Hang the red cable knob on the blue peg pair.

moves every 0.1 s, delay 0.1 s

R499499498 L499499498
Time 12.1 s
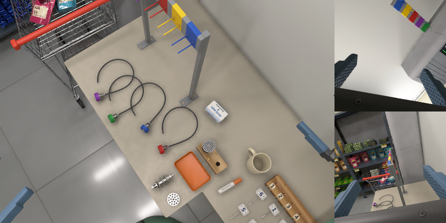C574 R583654296440507579580505560110e662764229 L428640261560507580423533555110e324728260

L501503502500500501500
L505508508499501503500
R499498499 L510516516498502506500
L515523524497502508500
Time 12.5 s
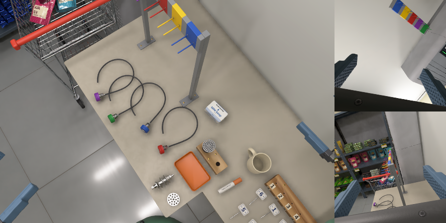C574 R583654296440507579580505560110e662764229 L430644265561511579423530556110e325731261

L519531531496502510500
L522537535495503512500
L525543538494504514500
L525545537494504514460e515524511
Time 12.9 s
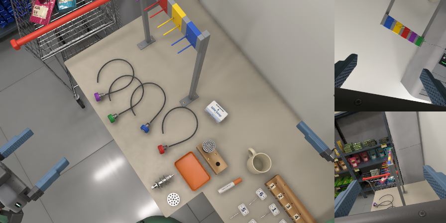C574 R583654296440507579580505560110e662764229 L441663282561530574421519558110e329739264

L524547534494505514500
L524549533494506514500
L524550530495506513500
L523552527495506513500
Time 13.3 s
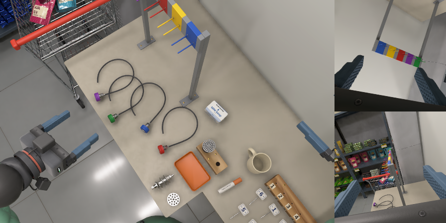C574 R583654296440507579580505560110e662764229 L451681295559546566423510562070e334747268

L523555526494506513500
L522554523494506513500
L522558520494507513500
L520558516494507512500
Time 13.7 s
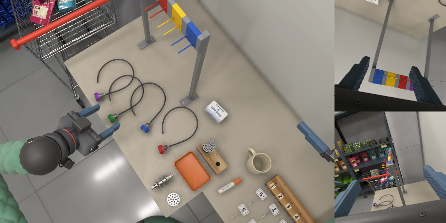C574 R583654296440507579580505560110e662763229 L462706306554563556428501569070e340756270

L520559512494507511500
L519559510494507511500
L518561507494507511500
L518561503494508510500e515526500
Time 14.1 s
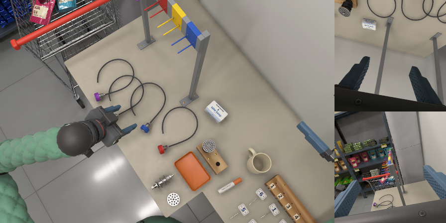C574 R583654296440507579580505560110e662763229 L471736311547577542437496578070e344765270

L517562500494508509500
L516562498494507509500
L515562495494507509500
L514562492494507508500
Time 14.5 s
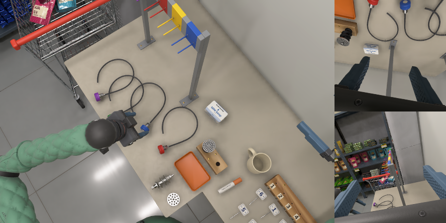C574 R583654296440507579580505560110e662763229 L478761311541586531446495584070e349776269

L513561489495507508500
L512562486495507507500
L512562484495507507500
L510559482495506506500
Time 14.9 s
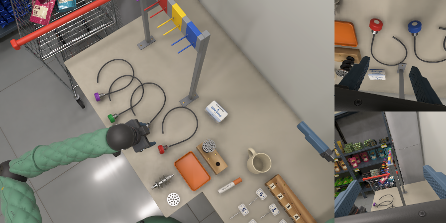C574 R583654296440507579580505560110e662763229 L484788306534592520456497590070e353785266

L509552482495506505500
L507544485496505504500
L505533489497503503500
L503523491498502502500
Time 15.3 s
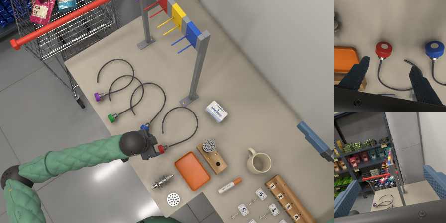C574 R583654296440507579580505560110e662763229 L487808300529595512462500593070e355793262

L501512494
L500503497500501501500
hold
L499499500500500500500
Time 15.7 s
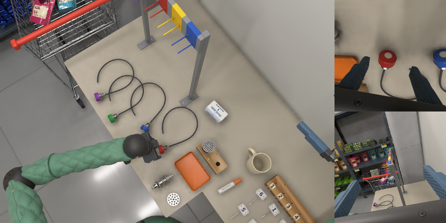C574 R583654296440507579580505560110e662763229 L488811298527596511464500593070e356794262

L499499500
L501502499
L503507498500499500500
L505513498
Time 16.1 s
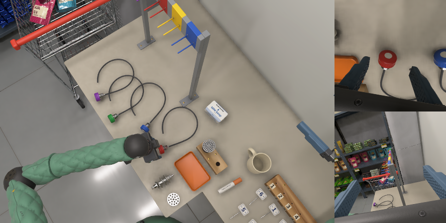C574 R583654296440507579580505560110e662763229 L489813298527596511463500593070e357795262

L507519499500499499500
L507521500500499499500
L505519501
L504515501
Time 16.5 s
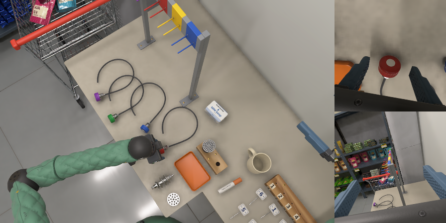C574 R583654296440507579580505560110e662763229 L492821299528595511462501592070e359799260

L503513501
L502507500
hold
hold
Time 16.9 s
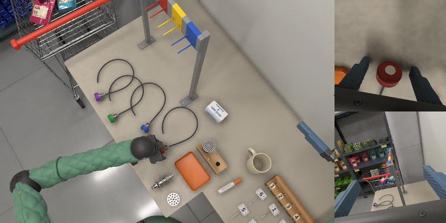C574 R583654296440507579580505560110e662763229 L493825299528595511462501592070e360800259

L499499499500500500460
L499499499500500500460
L499499499500500500460
L499498499501500500460
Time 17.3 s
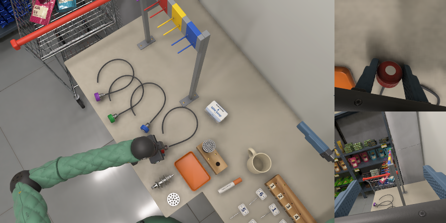C574 R583654296440507579580505560110e662763229 L493826299528595511462501592039e360800259

hold
hold
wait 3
L499497499
hold
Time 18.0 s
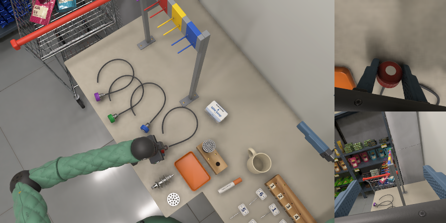C574 R583654296440507579580505560110e662763229 L493825299528595512462500592039e359800259

hold
L499497499
L499490499
L499480499
L499468499
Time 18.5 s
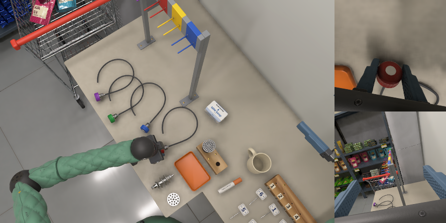C574 R583654296440507579580505560110e662763229 L493823299528595512462500592039e360799260

L499457500
L498446503501502500500
L498439504502504499500
L497436507503506499500
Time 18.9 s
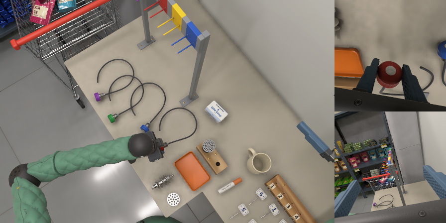C574 R583654296440507579580505560110e662763229 L493803300528595512464499593039e361790268

L496435509504507499500e507472523
L495434511505509499500e506470522
L494435513506511499500e505467521
L493436515509514499500
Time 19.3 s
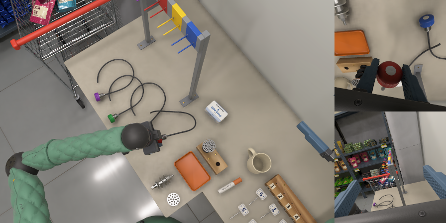C574 R583654296440507579580505560110e662763229 L491776305531594515475493597039e363776278

L492437516512518500500
L490440517516522501500
L490445516517524501500
L490448517518525502500
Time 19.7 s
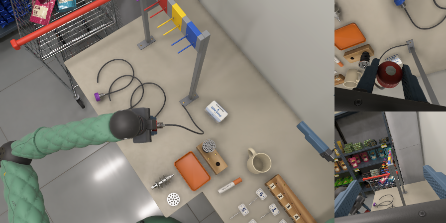C574 R583654296440507579580505560110e662763229 L488750312535591523503474597039e360760283

L492452517518525502500
L493455516519524503500
L494455516520524504500
L495458516520523505500
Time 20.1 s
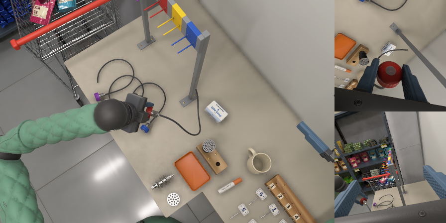C574 R583654296440507579580505560110e662763229 L485730319542585533538451578039e357748285

L496461516520523505500
L497464515521522505500
L498465516522522506500
L500468516522521507500e503491503
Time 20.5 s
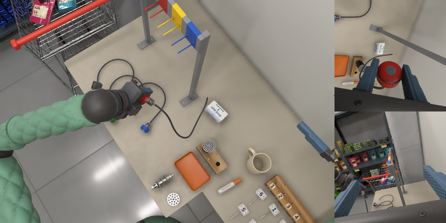C574 R583654296440507579580505560110e662763229 L484714327548577542564437543039e354740285

L502470516522520508500
L504473516522520508500
L504475516523519509500
L505477516523518510500
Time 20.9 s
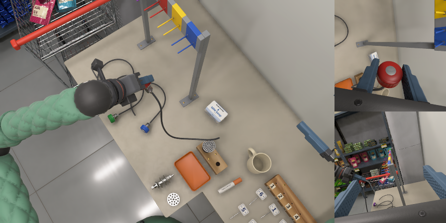C574 R583654296440507579580505560110e662763229 L485702334553568551579439500039e355735286

L507479516523517510500
L509483517524517511500
L510485517524516511500
L511487517523515511500
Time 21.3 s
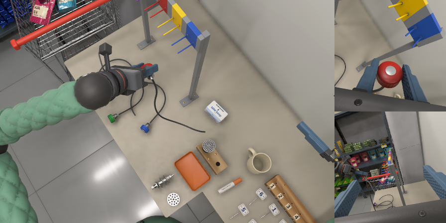C574 R583654296440507579580505560110e662763229 L489695342557558559582459460039e356732287

L512490516523514511500
L511493514520511510500
L510494511517509509500
L507495508513506506500
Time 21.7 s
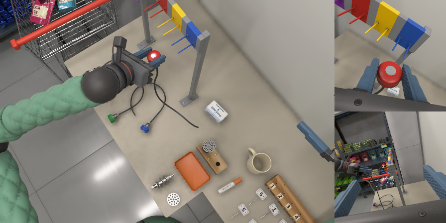C574 R583654296440507579580505560110e662763229 L495692350560548564577489437039e358730289

L503496504508504504500
L501498501504502502500
hold
hold
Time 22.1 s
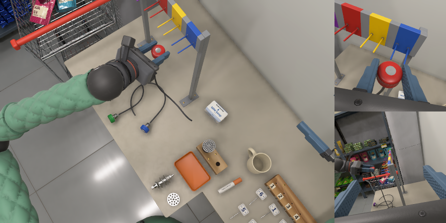C574 R583654296440507579580505560110e662763229 L497691352561545566574500432039e358729289

hold
hold
hold
L498498498
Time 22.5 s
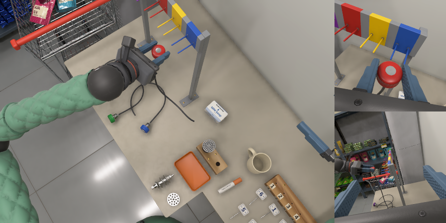C574 R583654296440507579580505560110e662763229 L497691352561544566574500432039e358729289

hold
hold
hold
hold
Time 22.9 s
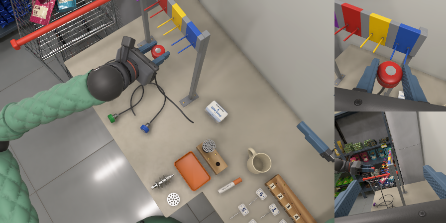C574 R583654296440507579580505560110e662763229 L497691352561544566574500432039e358729289

L505497502
L512496505
L520494510
L524494512501500499500
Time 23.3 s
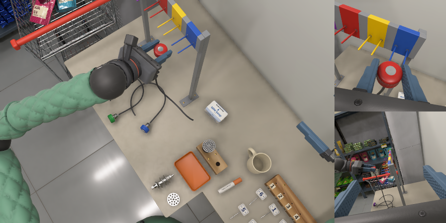C574 R583654296440507579580505560110e662763229 L500690354561545566574500432039e363728292

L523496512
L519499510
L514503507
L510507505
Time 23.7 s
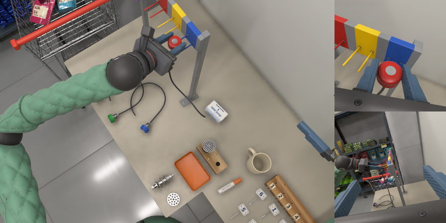C574 R583654296440507579580505560110e662763229 L510690359561544566574500432039e371728296

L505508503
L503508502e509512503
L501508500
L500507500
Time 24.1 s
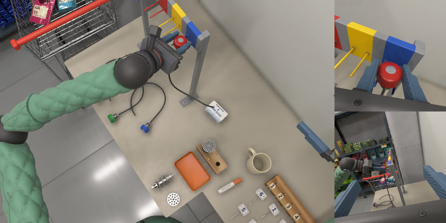C574 R583654296440507579580505560110e662763229 L513694361561544566573500432039e373731296

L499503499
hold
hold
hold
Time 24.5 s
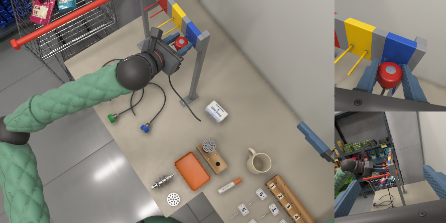C574 R583654296440507579580505560110e662763229 L513695361561543567574500432039e373732296

hold
L499501500499500500519
hold
hold
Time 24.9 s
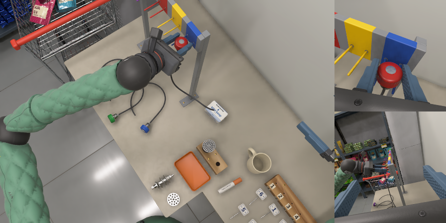C574 R583654296440507579580505560110e662763229 L513695361561543566574500432051e373732296

hold
L497497496
L492494491
L486490485
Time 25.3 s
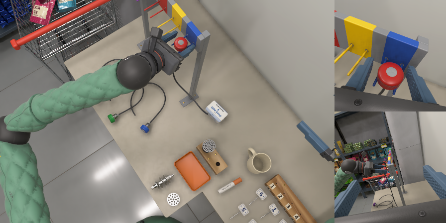C574 R583654296440507579580505560110e662763229 L513695361561543566574500432058e372731296

L480485479
L477482474500500500540
L472480470500500500540
L470479468500500500540
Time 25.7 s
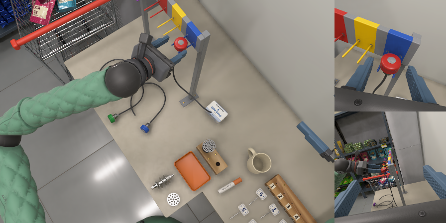C574 R583654296440507579580505560110e662763229 L504689351561543566574500432067e363728292

L472480470500501500532
L476482473
L483487481
L489491488
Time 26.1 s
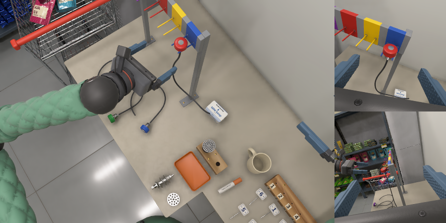C574 R583654296440507579580505560110e662763229 L493682340561543566573500432110e354724287

L495496494
hold
hold
L498498499
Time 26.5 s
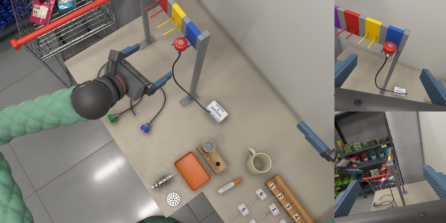C574 R583654296440507579580505560110e662763229 L492681338561543566573500432110e353724286

hold
hold
hold
hold
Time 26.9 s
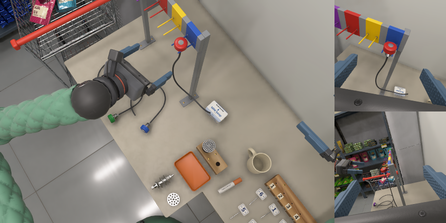C574 R583654296440507579580505560110e662763229 L492680338561543566573500432110e353723286

hold
hold
hold
hold
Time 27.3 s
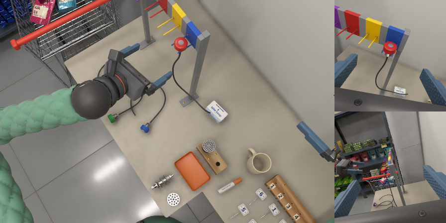C574 R583654296440507579580505560110e662763229 L492681338561543566573500432110e353723286

hold
hold
hold
hold
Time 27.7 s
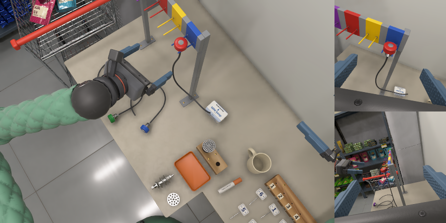C574 R583654296440507579580505560110e662763229 L492681338561543566573500432110e353723286

done
